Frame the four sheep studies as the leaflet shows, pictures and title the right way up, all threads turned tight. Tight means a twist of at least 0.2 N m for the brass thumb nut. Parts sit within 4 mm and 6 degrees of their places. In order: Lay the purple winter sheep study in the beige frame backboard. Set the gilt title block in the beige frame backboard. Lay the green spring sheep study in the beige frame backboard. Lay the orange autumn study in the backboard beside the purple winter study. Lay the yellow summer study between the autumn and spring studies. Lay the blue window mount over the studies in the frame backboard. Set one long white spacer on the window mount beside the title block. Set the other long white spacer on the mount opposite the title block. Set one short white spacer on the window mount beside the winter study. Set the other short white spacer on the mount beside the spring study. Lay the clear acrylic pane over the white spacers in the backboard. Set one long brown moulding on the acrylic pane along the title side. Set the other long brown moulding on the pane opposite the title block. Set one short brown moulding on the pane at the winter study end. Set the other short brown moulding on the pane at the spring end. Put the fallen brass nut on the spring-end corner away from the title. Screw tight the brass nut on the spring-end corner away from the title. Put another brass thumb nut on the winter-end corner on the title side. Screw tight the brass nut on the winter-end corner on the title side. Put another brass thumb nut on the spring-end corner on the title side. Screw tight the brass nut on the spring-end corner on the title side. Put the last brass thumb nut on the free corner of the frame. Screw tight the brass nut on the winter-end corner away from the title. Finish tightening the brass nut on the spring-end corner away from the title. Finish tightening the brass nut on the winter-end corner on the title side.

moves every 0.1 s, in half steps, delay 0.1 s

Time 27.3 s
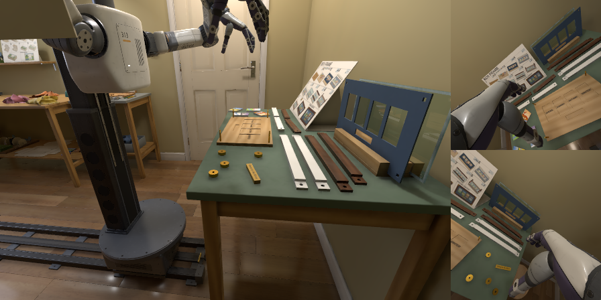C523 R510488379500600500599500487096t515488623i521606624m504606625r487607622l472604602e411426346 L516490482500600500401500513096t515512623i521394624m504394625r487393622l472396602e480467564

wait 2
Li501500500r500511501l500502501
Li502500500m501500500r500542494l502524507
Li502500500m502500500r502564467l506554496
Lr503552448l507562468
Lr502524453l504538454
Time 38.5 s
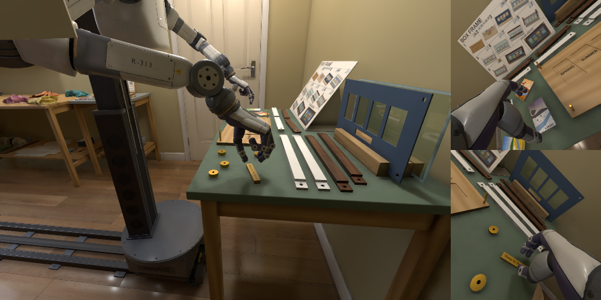C523 R519557365504600501599496514023t515527624i524566626m506566625r490540566l479539559e418485337 L523553525499600500401499516092t515507624i524400625m506399625r490460566l479461559e460471595

hold
hold
hold
hold
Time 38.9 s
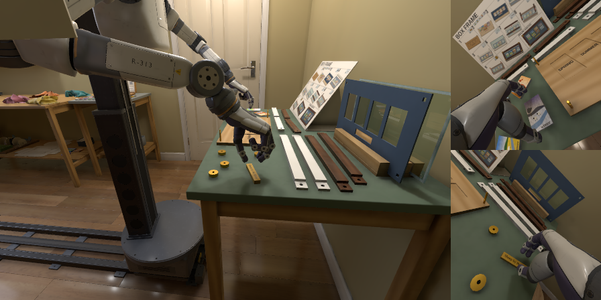C523 R519557365504600501599496514023t515528624i524566626m506566625r490540566l479539559e418485337 L522557525500600500401500516092t515507624i524400625m506399625r490460566l479461559e460473594

hold
R500524500 L502524499
R500546500 L501546497499502498500
R502548499500502500500 L501550497
R502538499 L500538500
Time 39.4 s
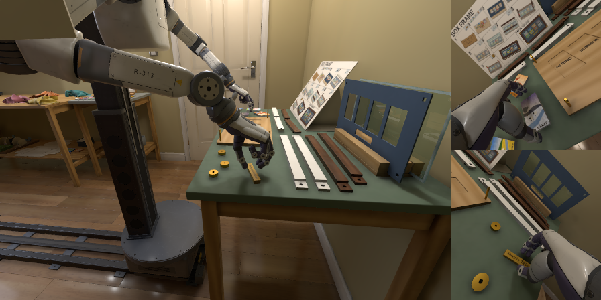C523 R519563365503600501599497514023t515528624i524566626m506566625r490540566l479539559e419488338 L523563525500600500401500516092t515507624i524400625m506399625r490460566l479461559e460475593

R500522500 L500520500
L500506500
hold
L500500500
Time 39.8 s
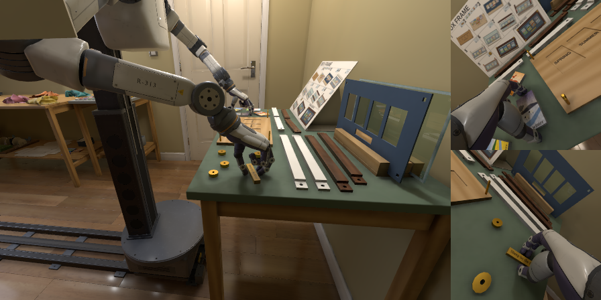C523 R519567365504600501599496513023t515528624i524566626m506566625r490540566l479539559e419491340 L523567525500600500401500516092t515507624i524400625m506399625r490460566l479461559e460478592

Lt500494500i500505500m500506500
Lm500511500
Rt500499500 Lt500494500i500505500m500505500
Lt499494500i500505500m500505500
Lt499498500i500502500m501500500
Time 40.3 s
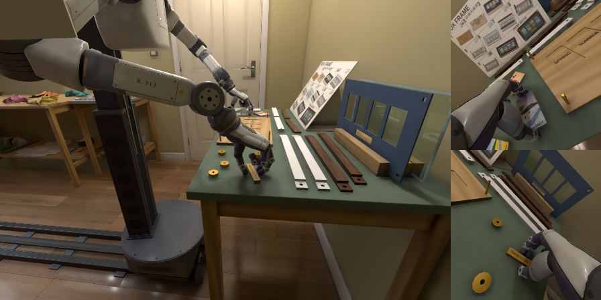C523 R519567365503600501599496513023t515528624i524566626m506566625r490540566l479539559e419491340 L523567525500600500401500516081t516502624i524405625m506407625r490460566l479461559e460478592

Lt500482501i499508501m500510500r500500499l500500499
Lt502465498i499515501m500517498r500500497l500500497
Lt503458495i499519500m500521497
L500496500t503461496i499518500m500520497r500500497
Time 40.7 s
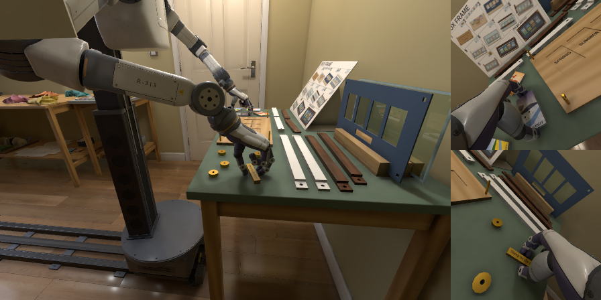C523 R519567365503600501599496513023t515528624i524566626m506566625r490540566l479539559e419491340 L523567525500600500401500516077t515499624i524407626m506407625r490460565l479461558e460478592

Rt499499501 L500474500t502463496r500500497l501499498
L502448499t502466497i499517500m499519498l501499498e502470512
L500430496t502467497i499516500m499518498r500500497l501499498e503462514
L500426487t502468497m499517498l500500498
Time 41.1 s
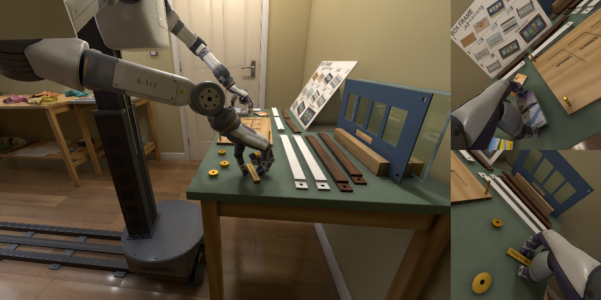C523 R519567365503600501599496513023t515528625i524566626m506566625r490540566l479539559e419491340 L523561525501600500401501516076t515498625i524408626m506408625r490460561l479460555e460475593

L501440459498500501500i499515500r500499497l500500498
L503458427497500499500l500500498
Rt500498500 L504480403497500499500t502469498r500499498l500499498
L503496397496500500500t501471498i499514500m500515498r500499498e560542446
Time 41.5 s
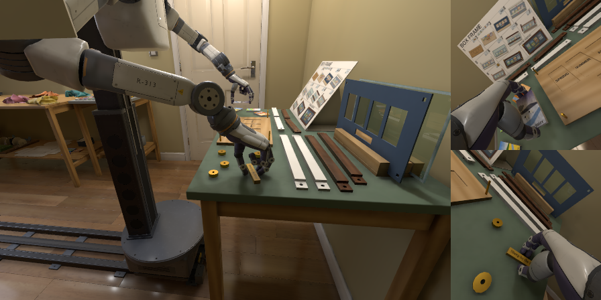C523 R519567365503600501599496513023t515528625i524566626m506566625r490540566l479539559e419491340 L523548516501600498401501516076t516499625i524407625m506408625r490459558l479460553e464473592

L503502393495500498500t501472499i499513501e560544437
Rt500498500 L503500393496500497500t501473499m500514499r500499499l500499499e558546429
L501502394495502498500t501474499i499512501r499499499e552544426
L504502394495502498500t501471498i499513500e548542423
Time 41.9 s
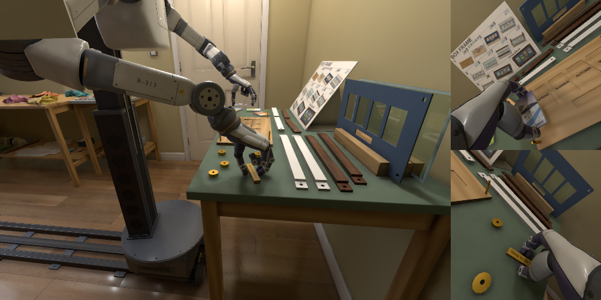C523 R519567365503600501599497513023t515528624i524566626m506566625r490540566l479539559e419491340 L523548494502600495401502516076t516499625i523407626m506408625r490458556l478459551e476482579

L504502394496500497500t501468497i499515500m500516498e543540417
Rt499498500 L501502394496500497500t501469498r500499500e538538413
L502502395495500498500t501470498i500514500e534532413
L503500393495500498500t501472499i500513501m500515499e529530408
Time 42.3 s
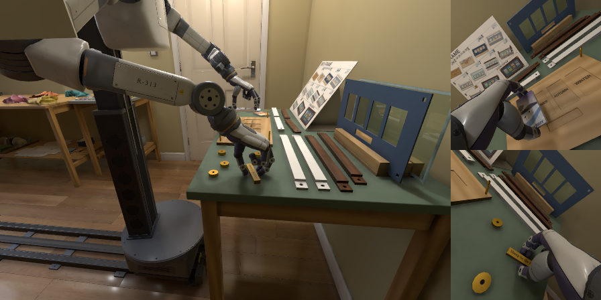C523 R519567365503600501599497513024t515527624i524566626m506566625r490540566l479539559e419491340 L524548471503600492402504517076t516499624i523407625m506408625r490457556l478458551e486491562

R499502498 L502500395495500498500t501473499m500514499e525526408
L501502394495502498500i499512501e519522407
L501506398495502496500i499513501e513520408
L502510404495500496500t501471498i499514500m500515498e507516413
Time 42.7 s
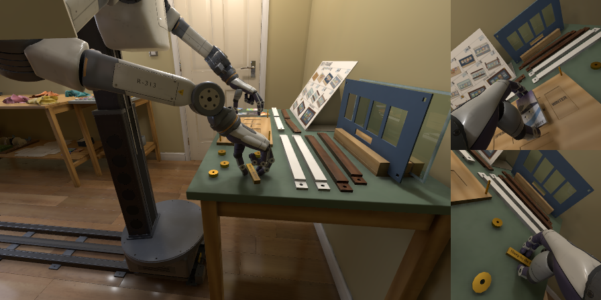C523 R519567365503600501599497513024t515527624i524566626m506566625r490540566l479539559e419491340 L524549448504599488402506517077t516499625i524407626m506408625r490457556l478458551e491496542

Rt499498501 L502528429
L502544461497500499500t501470498m500516498
Rt499498501 L501550484
L501544497t500472499m500515499
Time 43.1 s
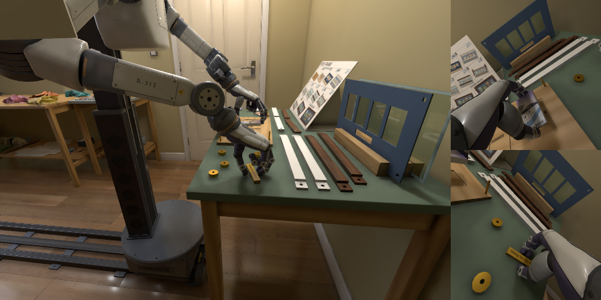C523 R519567364503600501599497513024t515527624i524566626m506566625r490540566l479539559e419491340 L524554432505599486402508517076t516499624i524408625m506408625r490457556l478458551e491500527

L500526500t500473499i500513501m500514499
L500510500i500512501
hold
Lt501470498i499514500m499516498
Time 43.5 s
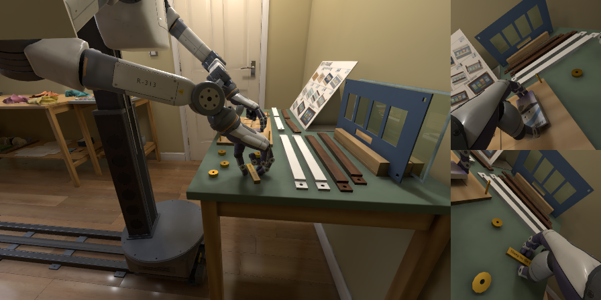C523 R519567365503600501599497513024t515527625i524566626m506566625r490540566l479539559e419491340 L524560432505599486402508517077t515499624i524408626m506408625r490457556l478458551e489503526

Lt502468497i499515500
L500500500
L500502500t502470498i499514500
L500510500t502472499i499513501m500515499
L500518500t501474499i499512501m500514499
L498514501498500501500t501475499m500513499
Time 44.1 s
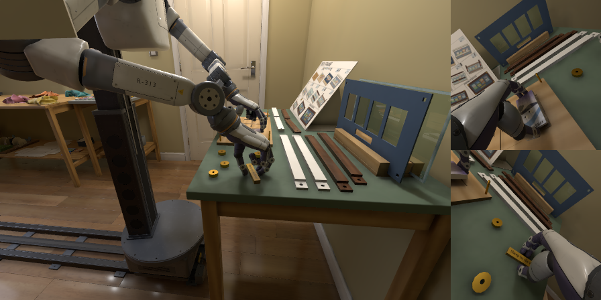C523 R519567365503600501599497513024t515527625i524566626m506566625r490540566l479539559e419491340 L524561432506599486402508517076t516499624i524408625m506408625r490457556l478458551e488503526

Rt500498500
L497500504t501474499m500514499e505496504
L496500505503500501500
L499502503509500504500
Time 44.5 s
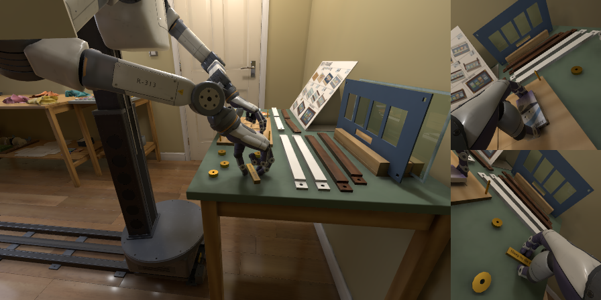C523 R519567365503600501599497513024t515527624i524566626m506566625r490540566l479539559e419491340 L524563433505599485402508517077t516499624i524407626m506408625r490457556l478458551e488503526

L501506497514498506500
L501504497511498503500
L500502500505500502500
hold
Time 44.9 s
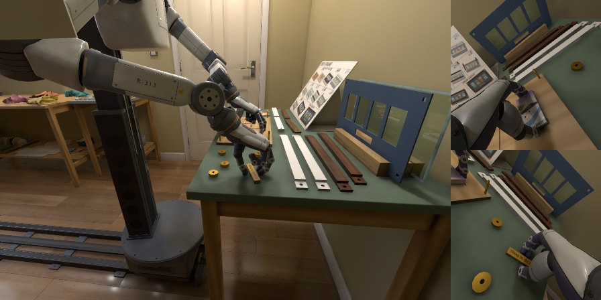C523 R519567364503600501599497513024t515527624i524566626m506566625r490540566l479539559e419491340 L524564433503600492401504517077t516499624i524407626m506407625r490457556l478458551e489502523

hold
Rt499504500i500494500m500495500 Lt500480500i500510500m499511499
Rt500504500 Lt500493500i500503500m500504500
Rt500505500i500493500m500495500 Lt500501500i500499500m500499500
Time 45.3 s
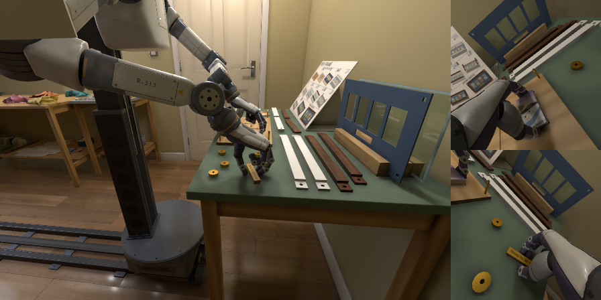C523 R519567365503600501599497513021t515528624i524563626m506564626r490540566l479539559e419491340 L524564433502600493402504517077t516499624i524407625m506407625r490457556l478458551e489502523

Rt500505500m500496500 Lt500503500i500497500m500497500
Rt500505500 L502500499t500505500i500495500m500495500
Rt500506500 L502500499t499508500i499496501m500493500r500502503l500502504
Rt501512497i499493498m500495498r500501499 Lt499506500i499496500m500495500r500501503l500501503
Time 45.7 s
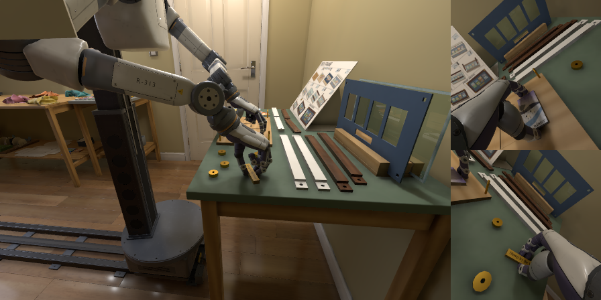C523 R519566365503600501599497513014t515530625i524559626m506559626r490540566l479539559e419490340 L524564433502600493402504517086t516503624i524402625m506403625r490457556l478458551e489502523

Rt502521493i498489496m500491496r500500497l500500498 Lt499502500i499499500m500498500r500502507l501502506
Rt502519493l501500497 Lr500500504l501500503
Rt501514495i499493497m500494497r500500497 Lr500501503l500500503
Rt501510497i499494498m499496498r500500497l501501497 Lr500500502l500500502
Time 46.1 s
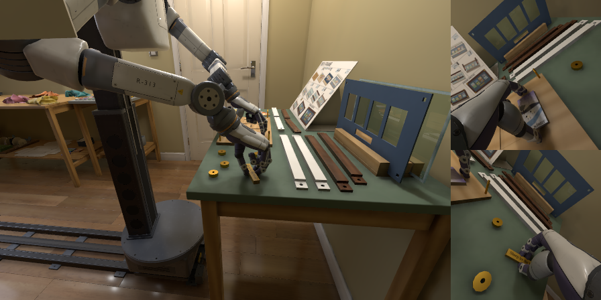C523 R519567364503600501599497513011t515532625i524557626m507558625r490540563l479539557e419490340 L524564433502600493402504517093t515507624i523400626m507399625r490459562l478460556e489502523

Rt501510497i499495498r500500497 Lr500500502
Rt501511497i499494498r500500497l500500498 L500496500r500500502
Rt501513496m500495498r500501497l500500498 L500482500r500500502l501500501
Rt501514496i498493498l500500498 L500464500
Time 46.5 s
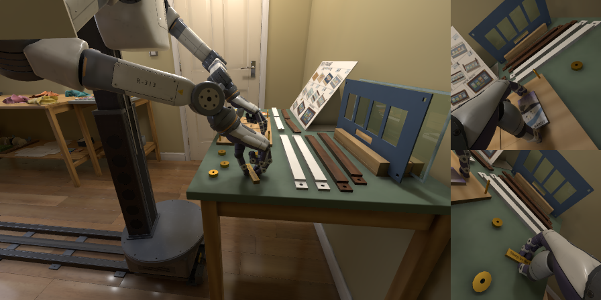C523 R519567365503600501599497513012t515531624i524557625m506559625r490540560l479539554e419491340 L524563433502600493402504517092t515507624i523400626m507399625r490459564l478460558e489502523

Rm500494497r500501498l500501498 L501450502r500501501
Rr500501498 L503442505l500501501e519478510
Rm500495497l500501499 L505448522e520474526
R502498499t501513496r500501499l500501499 L510458545
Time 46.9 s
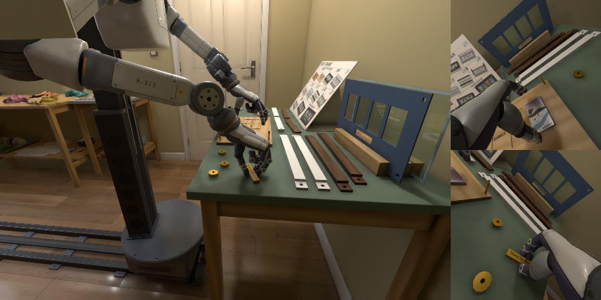C523 R519567365503600501599497513011t515531624i523557626m506558625r490541557l479540552e419491340 L524552434503600492402504517093t515507624i523400626m507399625r490460566l479461559e492499525

R500478500 L512476566503500501500
R501452502 L513492577
R500430504t502514496i499492497r499501499l500501499 L511500582e492486576
R499424512 L512502584501500502500e490480577
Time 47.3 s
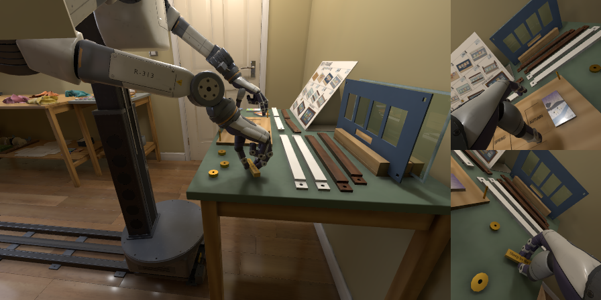C523 R519560365504600501599496513011t515532624i523558626m507559625r490542557l478541551e419488338 L526548448502600494402503517093t515507624i523400626m507399625r490460566l479461560e493496537

R499436537500502500500 L514500583e487480574
R497454564500506500500 L514502583503500501500e481480573
R495476586500508500500t502515495m499494498r500501500 L514502583e478478570
R492492598500510500500 L514500583e477476568
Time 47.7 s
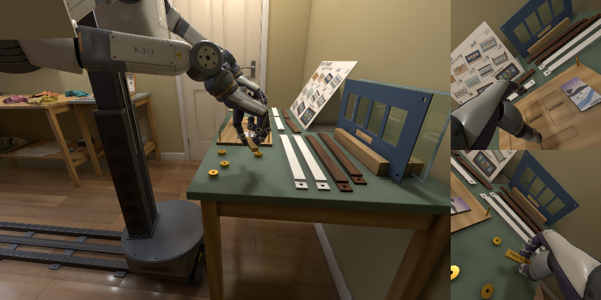C523 R519548374504600501599496510011t515532624i524557626m507559625r490542556l478542551e417487338 L529548466502600495402503517093t515507624i523400626m507399625r490460566l479461560e490492553

R492502603500510500500 L513500581e474474567
R493502605500508500500 L514502583503500501500e472474564
R493500605500508500500 L514502583e470472560
R493500605500508500500 L513502581e468470559
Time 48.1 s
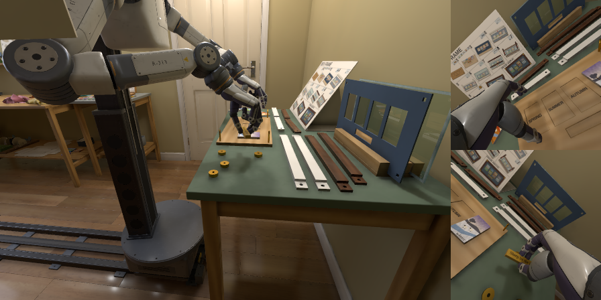C523 R517548396504600500600496503011t515532624i524557626m506559625r490543556l478542551e419503351 L532548484502600496402502517093t515507624i523400626m507399625r490460566l479461560e485486568

R493500605500508500500 L511500582501500502500
R493502605500510500500 L512500584
R492502603500510500500 L514500583
R492502606501508502500 L514502583503498501500
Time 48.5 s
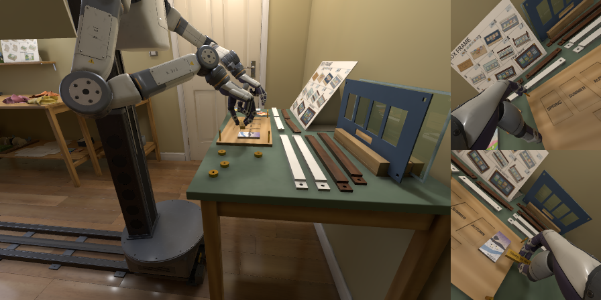C523 R516548419504600500600496496011t515532624i524557626m506559625r490543556l478542551e423517369 L535548501501600497401501517093t515507624i523400626m507399625r490460566l479461560e477480580

R492502603501508502500 L514502583e468466539
R492500603500510500500e519528589 L513502581e467464537
R493500605500510500500e538520566 L514500583
R492502603500508500500e561514543 L514500583503500501500
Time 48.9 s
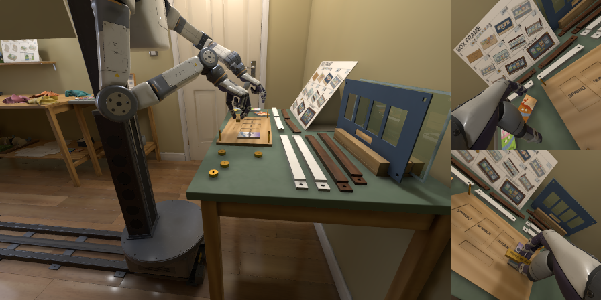C523 R514548441504600500599496489011t515532624i524557626m506559625r490543556l478542551e427525390 L538548519501600498401501517093t515507624i523400626m507399625r490460566l479461560e470473589

R495510595500508500500e567508530 L513500581
R495520581500508500500e544506538 L512502579
R494534555e516504530 L513502581
R495546530e509500504 L511504582503500501500
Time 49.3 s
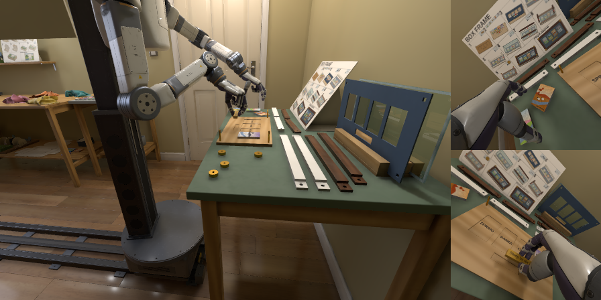C523 R513551460504600499599496484011t515532624i524557626m506559625r490543556l478542551e438528399 L541549537500600499401500517093t515507624i523400626m507399625r490460566l479461560e463467595

R498548510503500501500e515498481 L510516567
R502542499e510496481 L510528549
R502526499e503498492 L505538527
R500512500500500500500 L500536513
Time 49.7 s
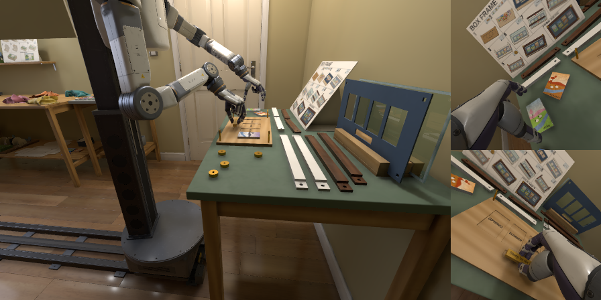C523 R513560462504600500599497483011t515532624i524557626m506559625r490543556l478542551e441527398 L543553550500600500401500517093t515507624i523400626m507399625r490460566l479461560e460464597

L500522504
hold
hold
L499500498
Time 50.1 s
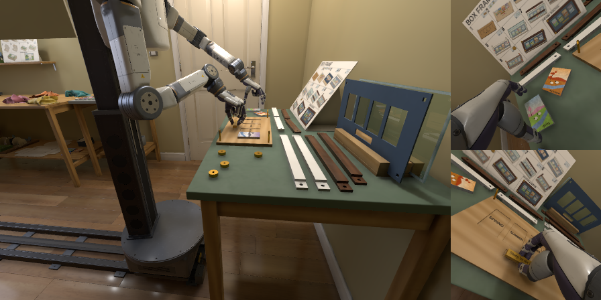C523 R513561462504600500599496483011t515532624i524557626m506559625r490543556l478542551e441527398 L543557551500600500401500517093t515507624i523400626m507399625r490460566l479461560e461466596

R502500499499500498500 L499502498
R500500500496502493500 L500516500
R498502501492504488500 L500530500
R499502503490506485500 L499536498
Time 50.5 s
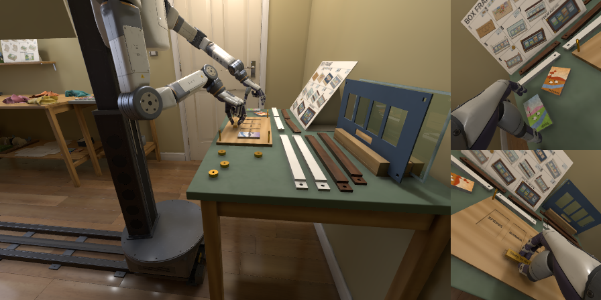C523 R513561462507600498598493482011t515532624i524557626m506559625r490543556l478542551e440527398 L543559551500600500401500517093t515507624i523400626m507399625r490460566l479461560e461467596

R501502502489506483500 L501534497
R501506502491504487500 L501530497
R500510500495502494500 L500522500
R499508503 L500512500
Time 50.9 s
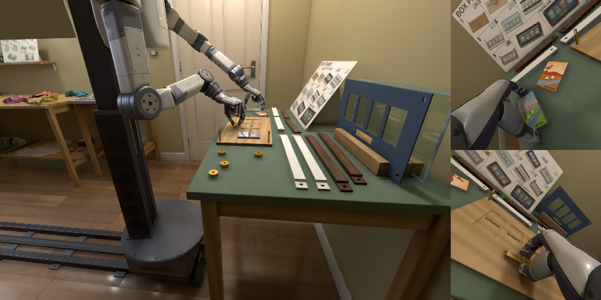C523 R514562462517598490596482480011t515532624i524557626m506559625r490543556l478542551e439528400 L543566550500600500401500517093t515507624i523400626m507399625r490460566l479461560e462471594

hold
R500500504
R501498506
hold
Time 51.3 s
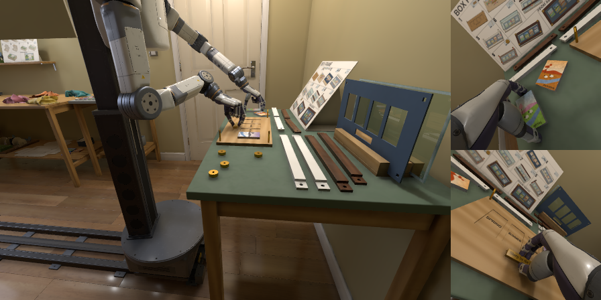C523 R514563463517598490596481480011t515532624i524557626m506559625r490543556l478542551e439528400 L543567550500600500401500517093t515507624i523400626m507399625r490460566l479461560e462472593

hold
hold
R502502499501500502500t501508498i499495499m500497499
R501502497502500504500t499500500i500499500m500499500
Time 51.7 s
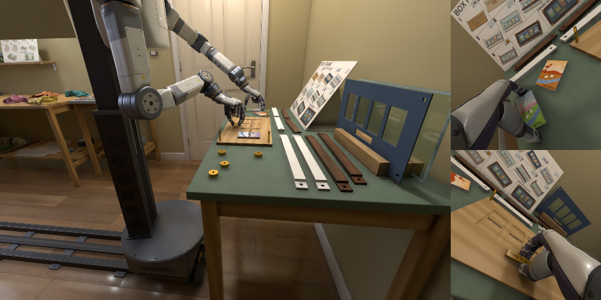C523 R514563463517598490596482480011t515532624i524557626m506559625r490543556l478542551e439528401 L543567550500600500401500517093t515507624i523400626m507399625r490460566l479461560e462472593

R503500496505498509500t500498500i500502500m500502500
R503502496509496513500t500496500i500504500m500504500
R503502494512494519500t501496500i500509500m500507500r500499502l500499501
R503502492514494522500m500505500r500500504l501497503
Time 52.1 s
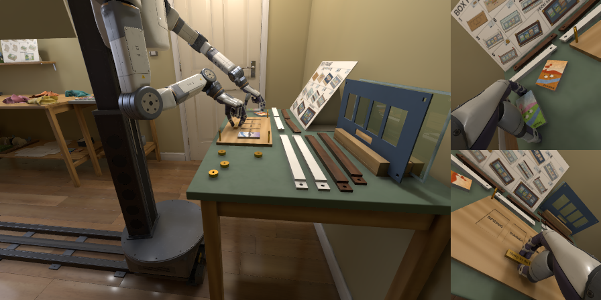C523 R514563463509599495598490481018t515529624i524560626m506562625r490543556l478542551e440528400 L543567550500600500401500517093t515507624i523400626m507399625r490460566l479461560e462472593

R498500496508496516500t501500500i500504500r500499505l500499504
R492500502504498507500t500501500r500499503l501499503
R488500504i500499499r500497504l501499506
R489500501r500498504
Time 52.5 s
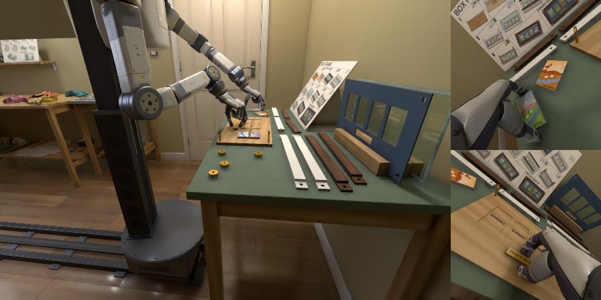C523 R513563462500600501599500483024t515527624i524566626m506566625r490542561l478540555e440527399 L543567550500600500401500517093t515507624i523400626m507399625r490460566l479461560e462472593

R497498499r500499504
R506498499
R508498498
Rr500500501
